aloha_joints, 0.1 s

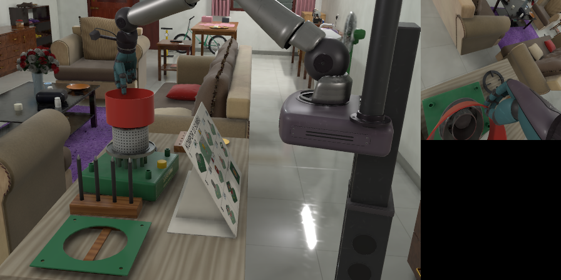R joints 5 58 -5 53 -7 58 44, 713 -93 301, -25 27 -93, 62 -69 -37, 0, tips 15 40 124, 24 52 125, 5 53 125, -11 43 56, -22 42 51. Torso joints 859. Base. Camera -3 1185 666, 28 -89 -35, -95 -31 3
[0.093, 1.011, -0.083, 0.920, -0.126, 1.009, 0.766, 0.00, 0.015, 0.040, 0.124, 0.024, 0.052, 0.125, 0.005, 0.053, 0.125, -0.011, 0.043, 0.056, -0.022, 0.042, 0.051, 0.859, 0.000, 0.000, 0.000]

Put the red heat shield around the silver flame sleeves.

[0.095, 1.039, -0.082, 0.912, -0.124, 0.992, 0.767, 0.00, 0.017, 0.057, 0.117, 0.021, 0.042, 0.121, 0.005, 0.045, 0.121, -0.011, 0.043, 0.056, -0.022, 0.042, 0.050, 0.859, 0.000, 0.000, 0.000]
